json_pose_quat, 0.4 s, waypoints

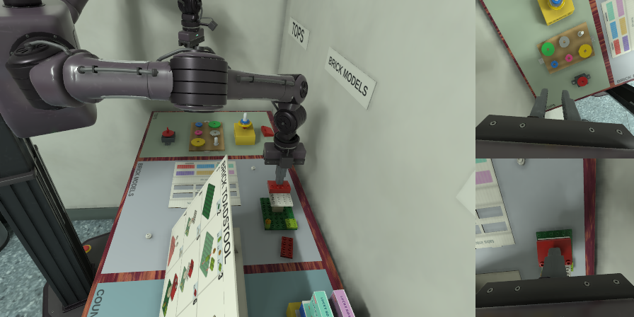R 573 -351 102, 0 0 -100, 91 -42 0, 0. L 516 201 291, 0 0 -100, -78 -63 0, 25. Base. Camera 146 -841 642, 40 70 -59, 88 -47 4
{"right": {"position": [0.573, -0.351, 0.102], "rotation": [0.000, 0.843, 0.537, 0.001], "gripper": 0.000}, "left": {"position": [0.516, 0.201, 0.291], "rotation": [0.000, 0.903, -0.430, 0.000], "gripper": 0.025}, "base": [0.000, 0.000, 0.000]}

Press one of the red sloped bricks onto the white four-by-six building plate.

{"right": {"position": [0.570, -0.352, 0.094], "rotation": [0.000, 0.843, 0.538, 0.000], "gripper": 0.001}, "left": {"position": [0.515, 0.202, 0.291], "rotation": [0.001, 0.903, -0.430, 0.000]}}
